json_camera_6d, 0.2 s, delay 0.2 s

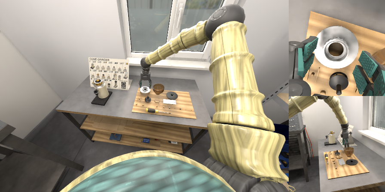R 10 -99 915, -1 71 71, 99 11 -9, 77. Camera 666, 0 -71 -70
{"arm": {"position": [0.010, -0.099, 0.915], "rotation": [0.140, -0.699, 0.701, 0.990, 0.105, -0.092], "gripper": 0.077}}

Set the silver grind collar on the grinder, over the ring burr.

{"arm": {"position": [0.009, -0.090, 0.924], "rotation": [0.140, -0.700, 0.701, 0.990, 0.105, -0.093], "gripper": 0.067}}
